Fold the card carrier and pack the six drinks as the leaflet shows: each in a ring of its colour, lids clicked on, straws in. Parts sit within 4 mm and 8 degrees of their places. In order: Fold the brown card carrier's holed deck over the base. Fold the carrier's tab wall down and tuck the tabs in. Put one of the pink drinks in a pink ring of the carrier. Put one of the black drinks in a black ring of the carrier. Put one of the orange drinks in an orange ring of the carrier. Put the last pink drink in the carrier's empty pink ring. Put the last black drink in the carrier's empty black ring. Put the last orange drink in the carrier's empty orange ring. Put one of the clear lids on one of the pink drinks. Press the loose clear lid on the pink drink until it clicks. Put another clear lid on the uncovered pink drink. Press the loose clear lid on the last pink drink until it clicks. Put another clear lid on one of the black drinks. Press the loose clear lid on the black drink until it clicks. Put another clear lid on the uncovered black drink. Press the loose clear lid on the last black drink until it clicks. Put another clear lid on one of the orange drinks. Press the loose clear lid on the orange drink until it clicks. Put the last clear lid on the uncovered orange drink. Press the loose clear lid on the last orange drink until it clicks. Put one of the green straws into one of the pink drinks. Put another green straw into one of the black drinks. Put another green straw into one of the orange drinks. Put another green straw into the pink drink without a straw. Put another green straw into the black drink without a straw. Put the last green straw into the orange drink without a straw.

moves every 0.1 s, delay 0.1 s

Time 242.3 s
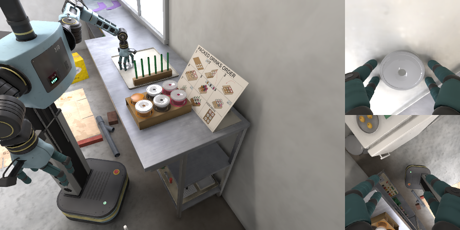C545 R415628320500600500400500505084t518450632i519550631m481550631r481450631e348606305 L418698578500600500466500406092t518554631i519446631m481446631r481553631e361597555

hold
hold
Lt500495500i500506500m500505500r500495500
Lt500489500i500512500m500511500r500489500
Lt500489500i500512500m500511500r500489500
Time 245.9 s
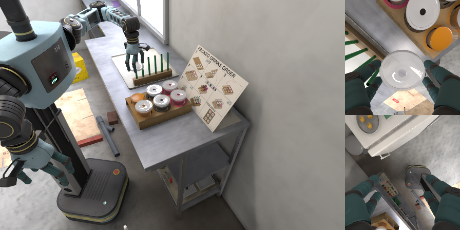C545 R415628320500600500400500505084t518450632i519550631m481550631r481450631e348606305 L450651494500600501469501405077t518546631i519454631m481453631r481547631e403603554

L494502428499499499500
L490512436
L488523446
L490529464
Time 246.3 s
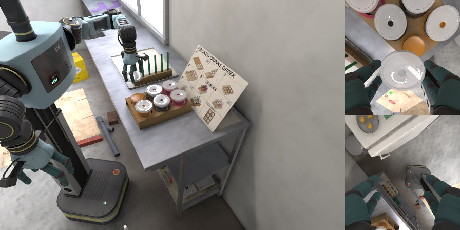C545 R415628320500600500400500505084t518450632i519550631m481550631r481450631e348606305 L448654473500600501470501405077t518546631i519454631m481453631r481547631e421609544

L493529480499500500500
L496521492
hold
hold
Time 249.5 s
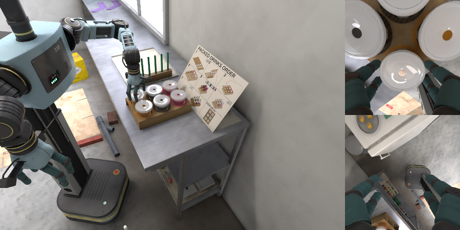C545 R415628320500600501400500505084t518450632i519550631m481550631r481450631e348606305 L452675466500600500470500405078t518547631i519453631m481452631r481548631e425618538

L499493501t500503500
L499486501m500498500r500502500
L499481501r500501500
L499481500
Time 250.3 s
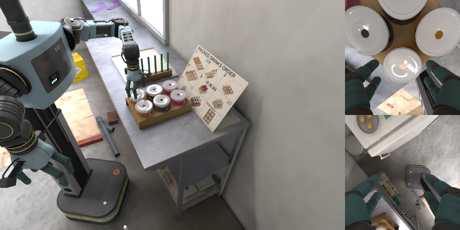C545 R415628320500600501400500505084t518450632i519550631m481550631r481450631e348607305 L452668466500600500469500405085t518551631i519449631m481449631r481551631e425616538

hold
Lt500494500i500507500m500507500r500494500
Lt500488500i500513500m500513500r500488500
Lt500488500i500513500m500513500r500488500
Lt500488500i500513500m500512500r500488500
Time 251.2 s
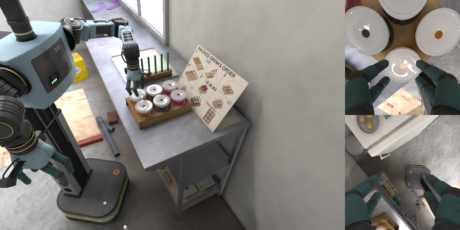C545 R415628320500600501400500505084t518450632i519550631m481550631r481450631e348607305 L452668466500600500469500405042t518529631i519470631m481470631r481531631e425616538

Lt500496500i500504500m500504500r500495500
Lt500486497i500519495m500519495r500481495
L499501500t500474489i500536481m500536481r500464481
L499505500t500503501i500495501m500496501r500504501
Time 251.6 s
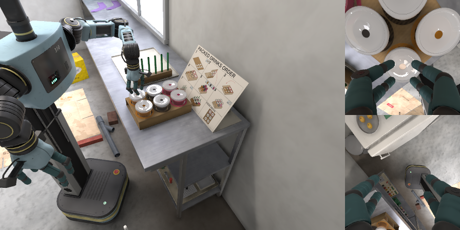C545 R415628320500600501400500505084t518450632i519550631m481550631r481450631e348607305 L452668466500600500469500405020t518519629i519483629m481483629r481517629e425616538

L499511500i500485505m500485505
L499514501
L499515501
L499514501
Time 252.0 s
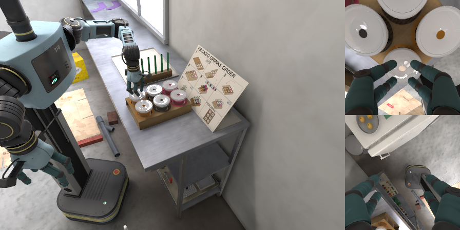C545 R415628320500600501400500505084t518450632i519550631m481550631r481450631e348606305 L452671466500600500469500405030t518524631i519478631m481478631r481523630e425617538

L499514501
hold
Li500498501m500498501r500502501
L500506502t500502501i500498501m500498501
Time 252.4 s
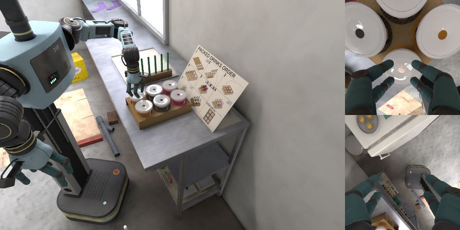C545 R414628319500600501400500505084t518450632i519550631m481550631r481450631e348606305 L452672466501600500469500405032t518524630i519476631m481476630r481523630e425617538

L500499502i500497501r500503502
L500492502t500503501r500504502
L500486502m500497501
L499485501m500499501
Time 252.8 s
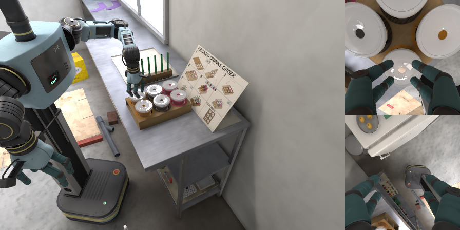C545 R415628320500600501400500505084t518450632i519550631m481550631r481450631e348607305 L452672466500600500469500405035t518526631i519475631m481475631r481525631e425617538

Lt500499500i500501500r500500499
Lm500501500
hold
Lr500499500
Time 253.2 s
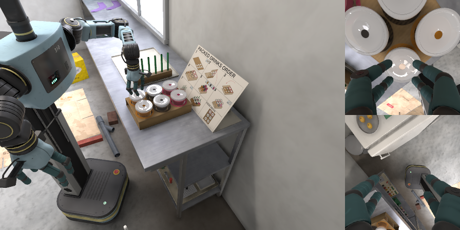C545 R415628320500600501400500505084t518450632i519550631m481550631r481450631e348607305 L452668466500600500469500405035t518525631i519474631m481474632r481526631e426616538

hold
L499498501
L499491501
L499480501
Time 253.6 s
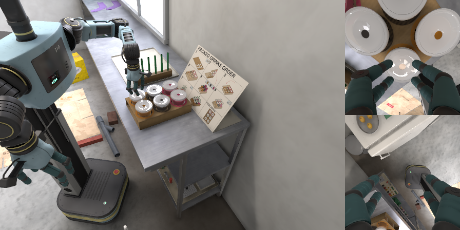C545 R415628320500600501400500505084t518450632i519550631m481550631r481450631e348607305 L452668466500600500469500405034t518525631i519475631m481475631r481525631e426616538

L499464503500499500500e503486501
L499452508500497500500e501480504
L497451522500492500500
L496456537500487500500
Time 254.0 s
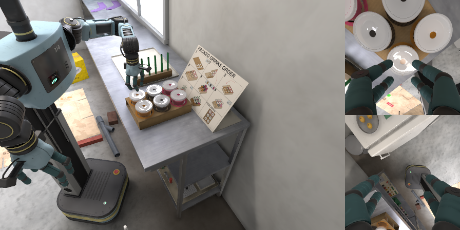C545 R415628320500600501400500505084t518450632i519550631m481550631r481450631e348606305 L452657467500600500470500404034t518525631i519475631m481475631r481525631e425611539

L495470550500482501500
L494483558500478501500
L493493562500477501500
L492497563501476500500
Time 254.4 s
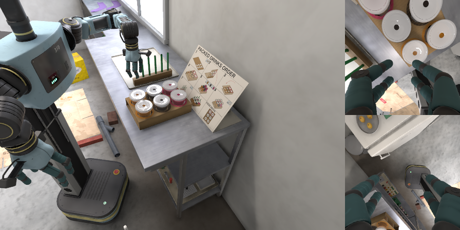C545 R415628320500600501400500505084t518450632i519550631m481550631r481450631e348606305 L451648482500600499489499401034t518525631i519475631m481475631r481525631e412605550

L489499563501476500500
L488499562501476500500
L486500561501476500500
L484500560501476500500
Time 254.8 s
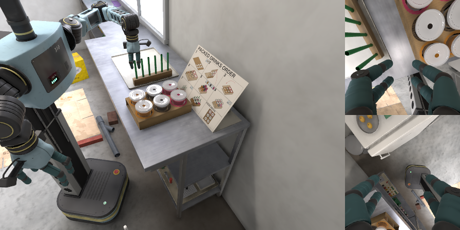C545 R415628320500600501400500505084t518450632i519550631m481550631r481450631e348606305 L448647502500600499515499401034t518525631i519475631m481475631r481525631e392598557

L479500555501477500500e440482504
L475501548500479500500e444485499
L477506535500484500500
L482511522500489500500
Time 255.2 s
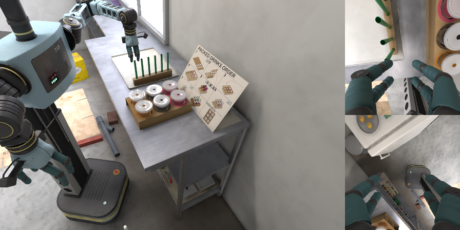C545 R415628320500600501400500505084t518450632i519550631m481550631r481450631e348606305 L442648518500600499539499408034t518525631i519475631m481475631r481525631e374593557

L490511512
L495507505
hold
hold
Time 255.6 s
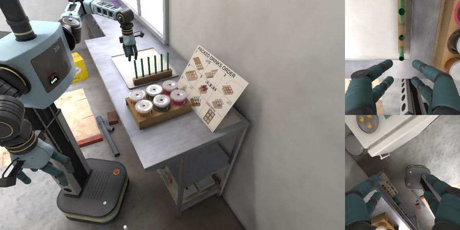C545 R415628320500600500400500505084t518450632i519550631m481550631r481450631e348606305 L439651523500600499545499411034t518525631i519475631m481475631r481525631e370592556

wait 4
L499500499
hold
hold
hold
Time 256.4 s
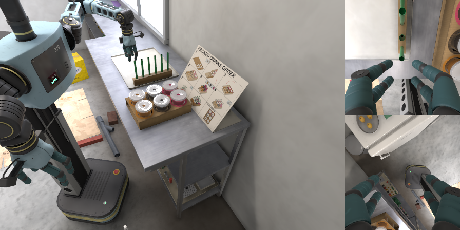C545 R415628320500600500400500505084t518450632i519550631m481550631r481450631e348606305 L439651522500600500545500411034t518525631i519475631m481475631r481525631e371592557

L499510501t500495500i500506500m500506500r500495500
L499520502
L499527502t500494500i500506500m500506500r500495500
L499527501t500494500i500506500m500506500r500495500
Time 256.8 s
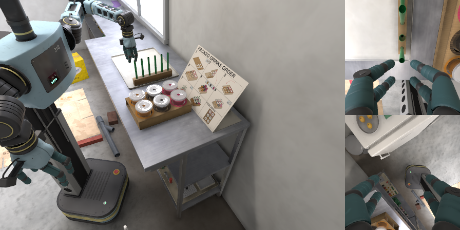C545 R415628320500600500400500505084t518450632i519550631m481550631r481450631e348606305 L439656523500600500545500411024t518520631i519480631m481480631r481521631e371591557

L499519500t500494500i500506500m500506500r500495500
L499511500t500494500i500506500m500506500r500495500
L499504500500501500500t500494500i500506500m500506500r500495500
Lt500494500i500506500m500506500r500495500
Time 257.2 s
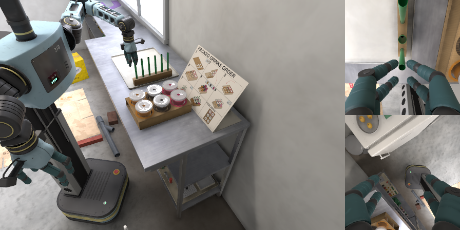C545 R415628320500600500400500505084t518450632i519550631m481550631r481450631e348606305 L439661523500600500545500411011t518513631i519486631m481486631r481515631e372591557

Lt500497500i500503500m500506500r500495500
L499500500500501500500t500500499i500501499m500506499r500495500
Lm500506500r500495500
L499500500500501500500r500495500
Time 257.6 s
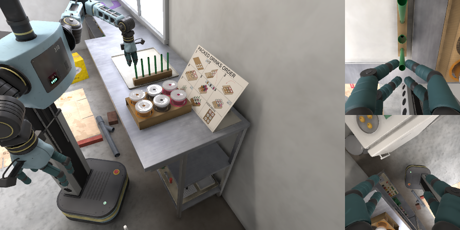C545 R415628320500600500400500505084t518450632i519550631m481550631r481450631e348606305 L439661523500600500544500410010t518512631i519487632m481493631r481510631e372591557

Lr500495500
Lt500498500i500503499m500502499r500498499
Lt500497499i500506498m500505497r500496497
hold
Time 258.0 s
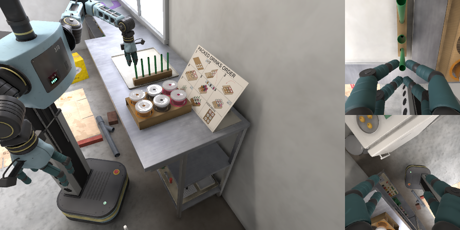C545 R415628320500600500400500505084t518450632i519550631m481550631r481450631e348606305 L439661523500600500544500410009t518512631i519487631m481495631r481508631e372591557

Lt500496499i500506498m500505498r500495498
Lm500505498
L499498501
L499490501
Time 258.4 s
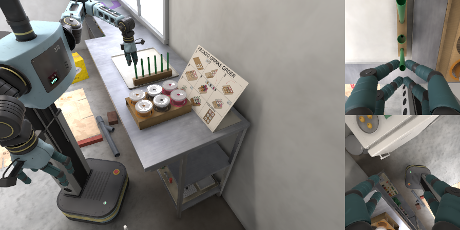C545 R415628320500600500400500505084t518450632i519550631m481550631r481450631e348606305 L439661523500600500543500410007t518511631i519488631m481495631r481508631e372591557

L499479500
L499463500
L500449499
L505440494e510507502
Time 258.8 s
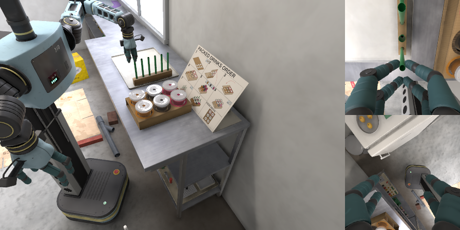C545 R415628320500600500400500505084t518450632i519550631m481550631r481450631e348606305 L439651523500600500544500410007t518511631i519488631m481495631r481508631e371591556

L513438487
L526448476
L538462466i500506498
L547478458r500494498
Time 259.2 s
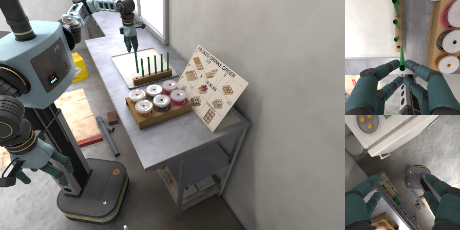C545 R415628320500600500400500505084t518450632i519550631m481550631r481450631e348606305 L446634517500600500544500410007t518511631i519488631m481495631r481508631e383595557

L552489453
L553496451500499500500
L553499450
L553500449
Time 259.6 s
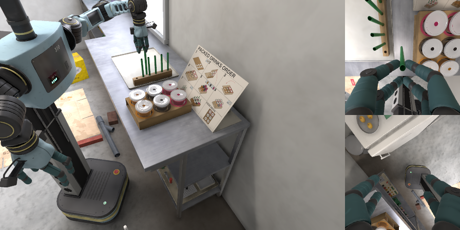C545 R415628320500600500400500505084t518450632i519550631m481550631r481450631e348606305 L462632503499600500544500410006t518511631i519489631m481495631r481507631e409602551

L553500449e564505458
L553500449e556492457
Re501498500 L554500450500499499500e549481455
L554500451e545482451
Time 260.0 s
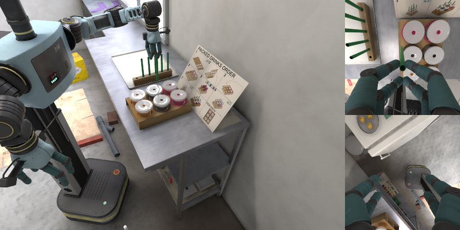C545 R415628320500600500400500506084t518450632i519550631m481550631r481450631e348606305 L479632487498600500544500410006t518511631i519489631m481495631r481507631e428602538

L554499452e541485447
L552499453
L548499456
L540499463500499498500
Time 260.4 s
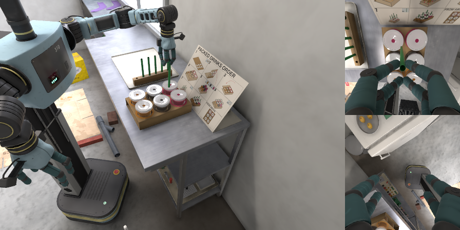C545 R415628320500600500400500505084t518450632i519550631m481550631r481450631e348606305 L496632472498600500545501411006t518511631i519489631m481495631r481507631e441597520

L530500473
L518500484
hold
L502500498500500498500
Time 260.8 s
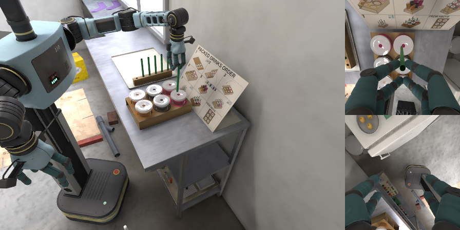C545 R415628320500600501400500505084t518450632i519550631m481550631r481450631e348606305 L504632465499600500546500411006t518511631i519489631m481495631r481507631e445596510

L500500500
hold
hold
hold
hold
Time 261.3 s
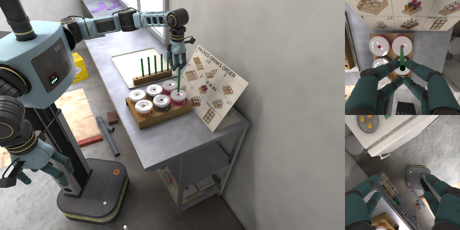C545 R415628320500600501400500505084t518450632i519550631m481550631r481450631e348606305 L504632465500600500545500411006t518511631i519489631m481495631r481507631e445596510

L499499502
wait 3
L499502500
L500504499
L499508499
L499512500
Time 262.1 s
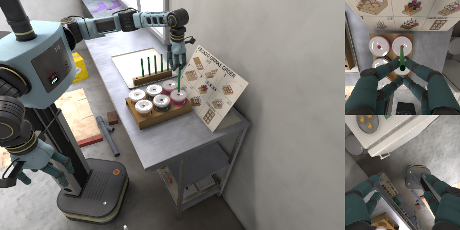C545 R415628320500600501400500505084t518450632i519550631m481550631r481450631e348606305 L504632464500600500545500411006t518511631i519489631m481495631r481507631e445596510

L499519501
L499526502t500496498i500504499
L498536502
L497545503499500500500
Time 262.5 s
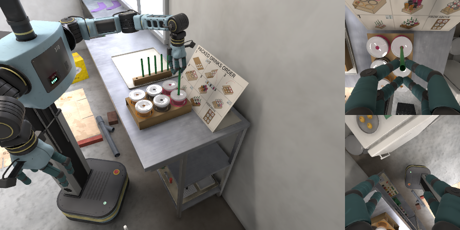C545 R415628320500600501400500505084t518450632i519550631m481550631r481450631e348606305 L504639464500600500546500411006t518511631i519488631m481495631r481507631e445600511

L497548503
L498547503498500499500
L498540502
L498531501t500497499i500506498
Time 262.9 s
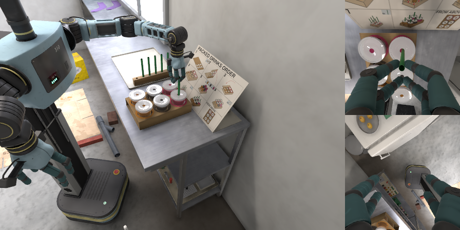C545 R415628320500600501400500505084t518450632i519550631m481550631r481450631e348606305 L504653465500600499545499411006t518510630i519488631m481495631r481507631e444606513

L498519501
hold
hold
hold
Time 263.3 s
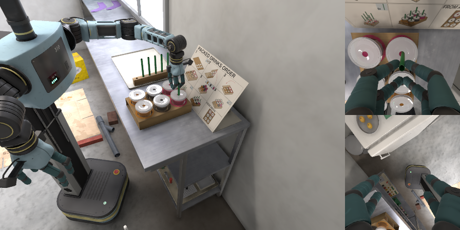C545 R415628320500600501400500505084t518450632i519550631m481550631r481450631e348606305 L504660465501600498545498411006t518510631i519488631m481495631r481507631e443608514

hold
Lt500498499i500504498m500504498r500496498
L499499501500501500500t500499500i500501500m500501500r500499500
Lt500501500i500499500m500499500r500501500
L499498501t500503500i500497500m500497500r500503500
L499490501t500505500i500495500m500495500r500505500
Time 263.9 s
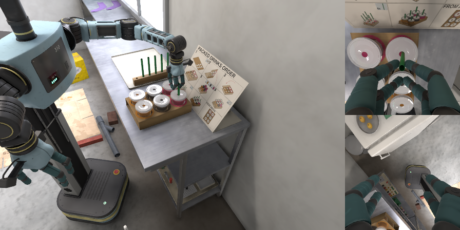C545 R415628320500600501400500505084t518450632i519550631m481550631r481450631e348606305 L504660465501600498545498411009t518512631i519487632m481494631r481509631e443608514

L498480502t500515500i500486500m500482500r500516500
L493469508t500511500i500489500m500483500
L486462516t500508500
L474469529
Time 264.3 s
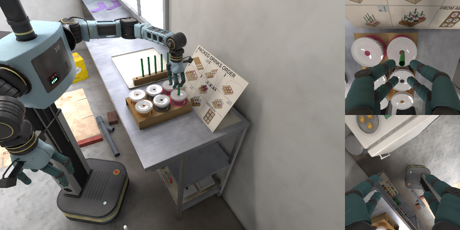C545 R415628320500600501400500505084t518450632i519550631m481550631r481450631e348606305 L503654466501600498545498411032t518524631i519476632m481479632r481522632e443605516

L464481541
L457492550
L453497554501500501500
L451499555
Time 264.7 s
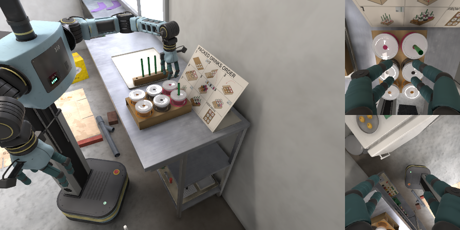C545 R415628320500600501400500505084t518450632i519550631m481550631r481450631e348606305 L493647478502600498545498411034t518525631i519475631m481475631r481525631e434604532

L451500555
L451500555
L451500555
L451501555
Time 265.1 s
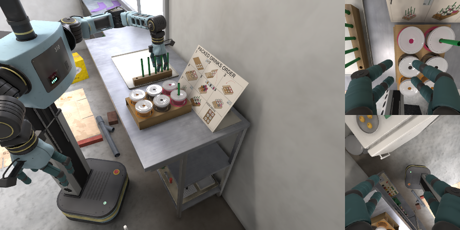C545 R415628320500600501400500505084t518450632i519550631m481550631r481450631e348606305 L478647495502600499545498410034t518525631i519475631m481475631r481525631e417603546

L451500555501499502500
L451500554
L451500554
L453501552
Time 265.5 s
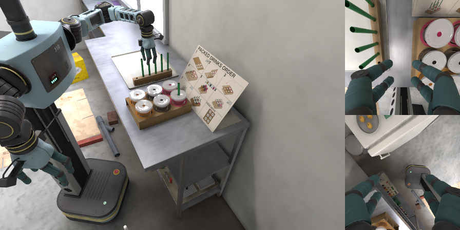C545 R415628320500600501400500505084t518450632i519550631m481550631r481450631e348606305 L463647512501600500545499411034t518525631i519475631m481475631r481525631e397600556

L456502548e437491509
L466507536
L477512524
L488511512
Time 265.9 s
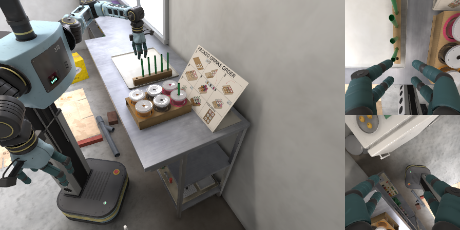C545 R415628320500600501400500505084t518450632i519550631m481550631r481450631e348606305 L451648526501600500545499411034t518525631i519475631m481475631r481525631e380597558

L494507506
hold
hold
hold
